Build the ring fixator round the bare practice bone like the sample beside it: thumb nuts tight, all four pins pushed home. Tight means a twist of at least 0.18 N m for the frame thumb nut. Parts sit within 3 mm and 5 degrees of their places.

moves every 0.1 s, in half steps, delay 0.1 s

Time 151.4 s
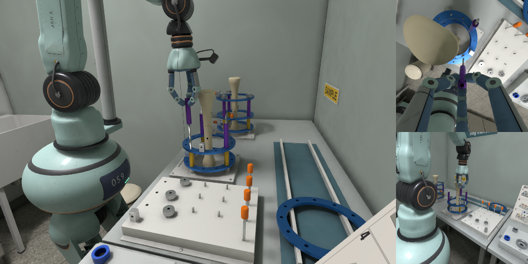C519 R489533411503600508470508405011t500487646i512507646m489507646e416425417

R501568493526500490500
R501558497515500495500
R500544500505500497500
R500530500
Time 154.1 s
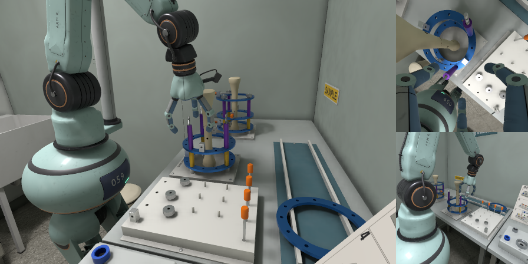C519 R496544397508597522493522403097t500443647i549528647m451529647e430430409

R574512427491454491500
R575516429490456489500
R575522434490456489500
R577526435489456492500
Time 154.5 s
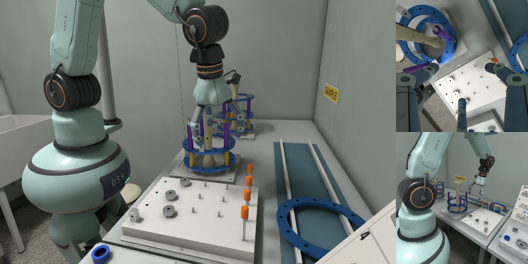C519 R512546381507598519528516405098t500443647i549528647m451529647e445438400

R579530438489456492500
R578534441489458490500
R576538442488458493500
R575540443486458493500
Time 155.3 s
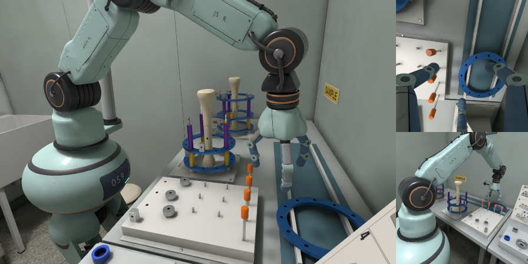C519 R545563355508600506581498442098t500443647i549528647m451529647e472467385

R562554453485462496500
R551548463488470497500
R536538474490478498500
R522524485493486499500
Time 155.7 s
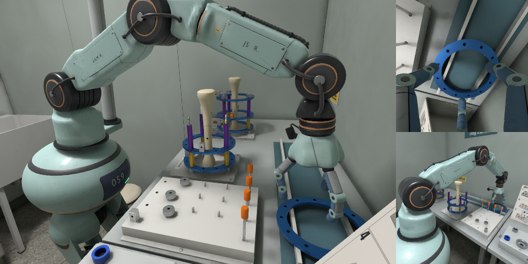C519 R558574345508600499593492465098t500443647i549528647m451529647e480484382

R511512490495492498500
hold
hold
hold
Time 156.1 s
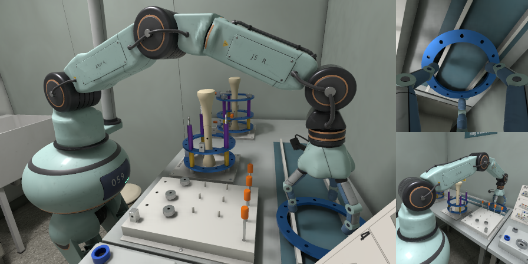C519 R560576343509600497595491470098t500443647i549528647m451529647e480486381

hold
hold
R501514502
R501528502
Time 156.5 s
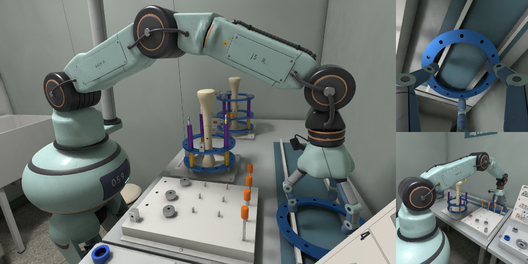C519 R560577343509600497595491470098t500443647i549528647m451529647e481487381

R498534501501500502500
R494528501
R488520503503500505500
R485514505504500509500
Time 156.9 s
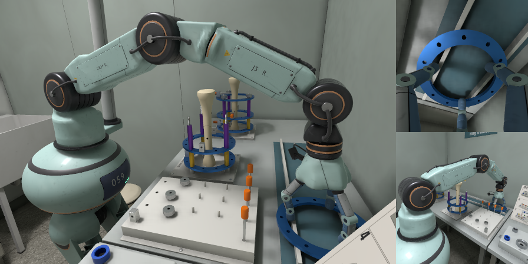C519 R559583344507600498595493470097t500444647i549528647m451529647e482490381

R490518502502500510500
R498522501502500508500
R500514500503500505500
Rt500494500i505503500m495503500
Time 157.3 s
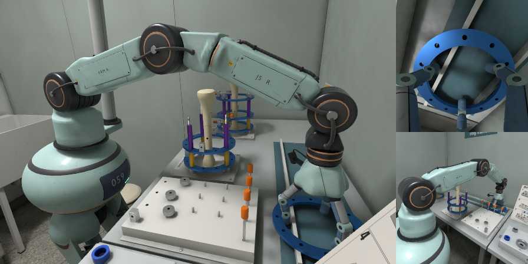C519 R557587344501600499595499470098t500444647i549528647m451529647e483494380

Rt500480500i515509500m485508500
R496500502t500481499m486508500
Rt500480498i514509499m484509499
Rt500478495i516511496m483512496
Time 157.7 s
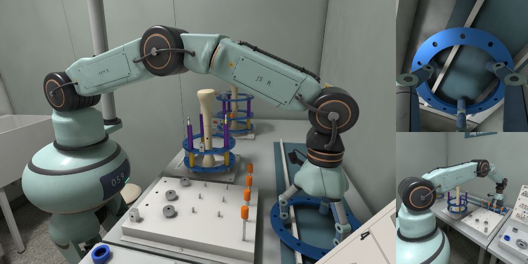C519 R557586344501600500595499470104t500439649i552529649m448529649e483495380

R500504500t500476494i519513495m481514495
Rt500474493i521515494m479516493
Rt500473492i523517493m477518492
Rt500472491i525519491m474520490
Rt500470490i527521489m472521489
Rt500469489i529522487m470523487
Rt500468489i531524486m468525485
Rt500466488i533525484m467526483
Rt500465488i535526482m465527482
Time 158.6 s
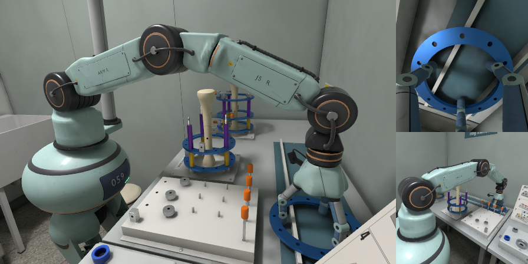C519 R557586344501600500595499470105t500440648i553529650m447529650e483495380

Rt500464487i537527480m463528480
Rt500463486i539528478m461529478
Rt500461486i540529477m459530476
Rt500460486i542529475m457530474
Rt500459486i542529475m457530474
Rt500458485i543529474m456530473
hold
Rt500458485i543530473m456530473
Rt500459486i544529473
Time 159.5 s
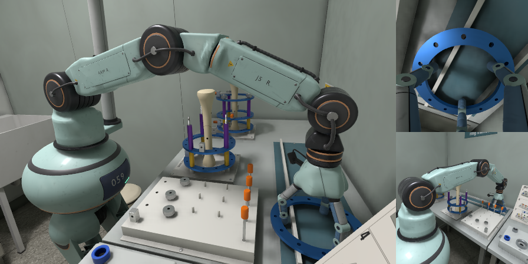C519 R557587344501600500595499470105t500442647i553532650m447532650e483495380

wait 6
Rm455528473
hold
hold
Ri545528473
hold
R500502500
R500492500
R500480500i545527473
R499466507m455527473
R496456515
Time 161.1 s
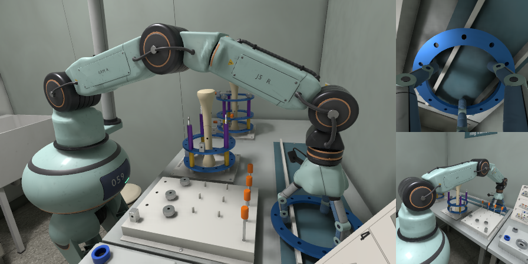C519 R557584345500600500595499470105t500442647i554532650m447532650e482492381

R490440531
R486424544
R479416554
R477414559
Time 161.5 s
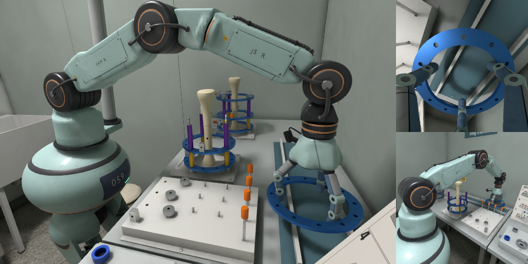C519 R554570352501600500595499470105t500442647i554531650m447531650e478476386

R476414562
R474416563
R470420563m454527473
R466420565
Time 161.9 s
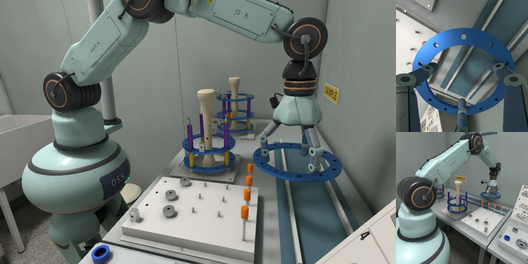C519 R549552365501600500595499470105t500442647i554531650m447531650e470459395

R465422565
R463426566
R459430568
R456432571
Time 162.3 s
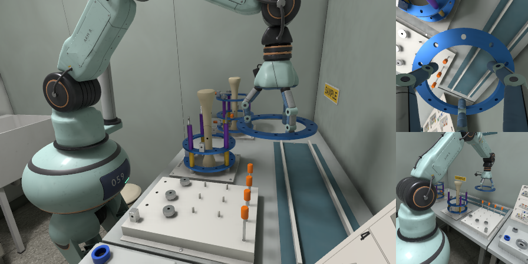C519 R541536380501600500595499470105t500442647i553531650m447531650e459446404

R450436572
R447440571
R444446573
R440456575
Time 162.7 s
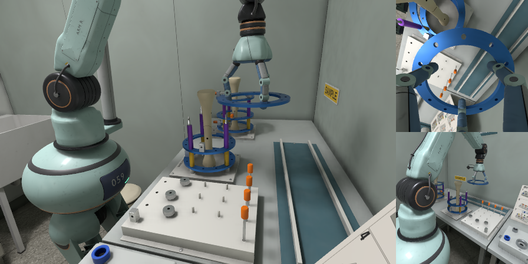C519 R530523395501600500595499470105t500442647i553531650m447531650e445435412

R437466576
R435474577
R435486577
R437496572
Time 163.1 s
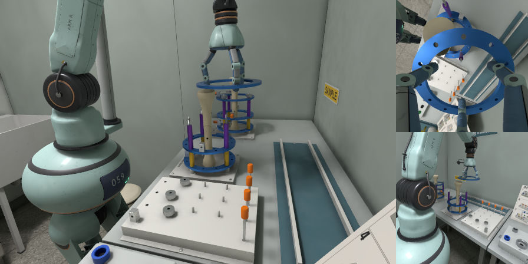C519 R515516412501600500595499470105t500442647i553531650m447531650e430429417

R447504561
R460510546
R478516528
R491522513
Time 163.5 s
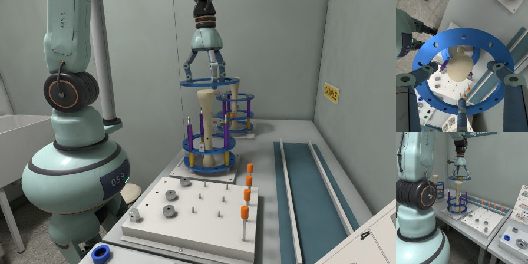C519 R505517423501600500595499470105t500442647i553531650m447531650e423427419

R497540504
R500558500i545527473
R500566500
R500562500
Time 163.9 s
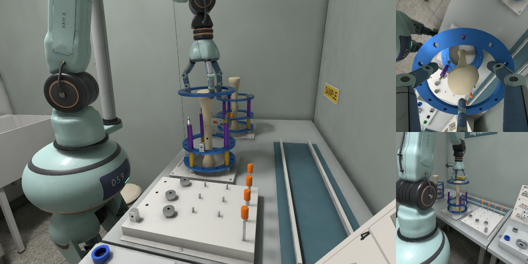C519 R504528425500600500595500470105t500441647i553531650m447531650e427428419

R500548500
R500530500
R498514501
hold
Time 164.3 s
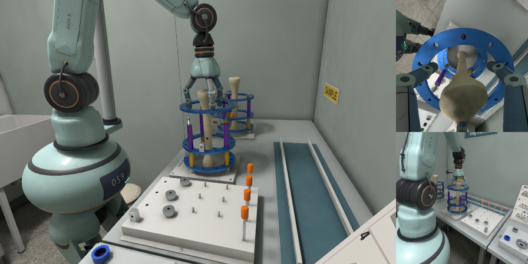C519 R504537425501600500595500470105t500441647i553531650m447530650e430429419

hold
hold
hold
hold
hold
hold
Ri546527474
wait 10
R500504500
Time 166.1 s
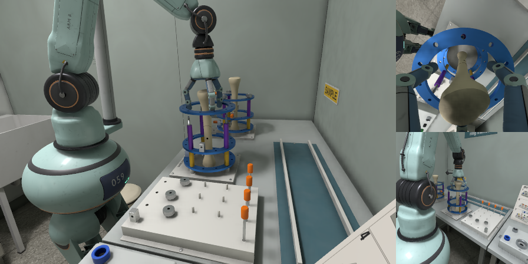C519 R504537425501600500595500470105t500441647i554531650m447531650e430429419

R500508500
R497510499499500498500
R497510499i545528473
R498510501
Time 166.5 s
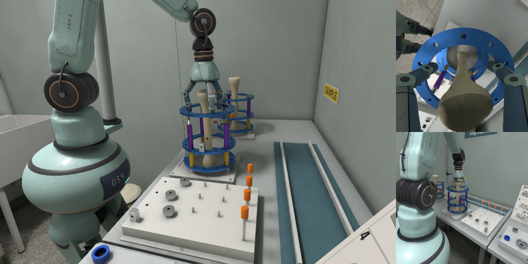C519 R504540425501600500595499470105t500441647i553531650m447531650e431429419

R500510500
R500510500
R500510500
R500510500
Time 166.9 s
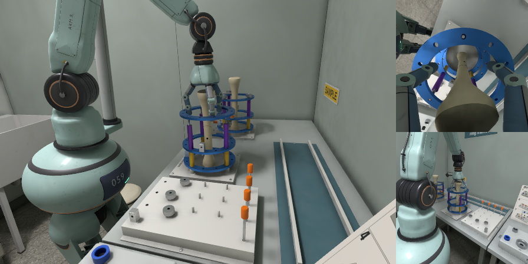C519 R504542425501600500595499470105t500441647i553531650m447531650e432430419

R500510500
R500510500
R500510500
R500508500
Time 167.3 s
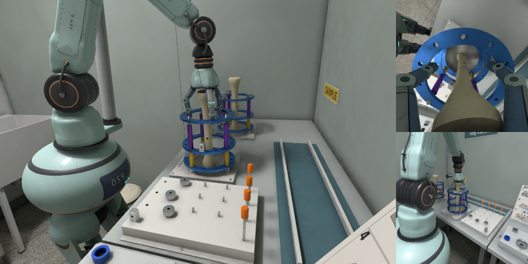C519 R504545425501600500595499470105t500441647i553531650m447531650e434430419

R500504500
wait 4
Rt500491498i513508494m486509493
Rt500499499i501501496m498501496
Rt500501499i498499497m502499497
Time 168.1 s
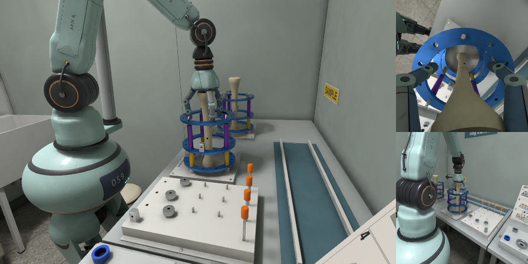C519 R504545425501600500595499470105t500442647i553531648m447531648e434430419

Rt500503500i498498499m502499499
Ri495497500m505497500
Rt500502501i494496501m505497501
Rt500516500i478487499m522487499
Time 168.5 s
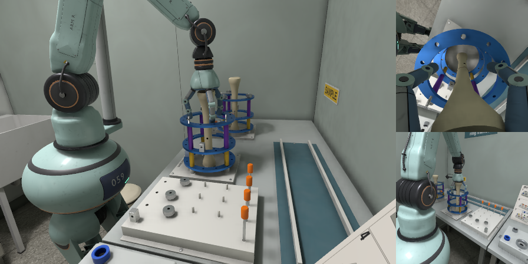C519 R504545425501600500595499470100t500443646i551529646m449530646e434430419

Rt500499500i497498500m503498500
Rt500497500i504502500m497502500
hold
Rm495503500
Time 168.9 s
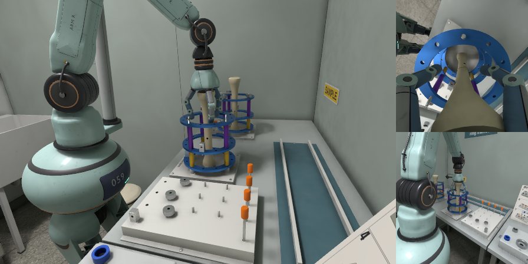C519 R504545425501600500595499470090t500445647i545526647m455526647e434430419

hold
hold
hold
R500486500
R500470500
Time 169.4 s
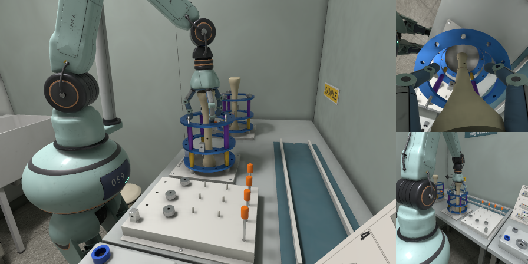C519 R504544425501600500595499470095t500444647i548528647m452528647e433430419

R500444500
R500424500
R499422498
R500432500t500506500i495497500m505497500
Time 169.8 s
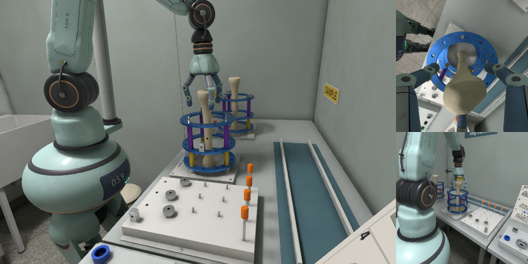C519 R504530425502600500595498470096t500444647i548528647m452528647e426427419

R502448499t500512500i490494500m510494500
R505462491i490494500m510494500
R510472473t500511500i490494500m510494500
R513482452t500512500i489494500m510494500
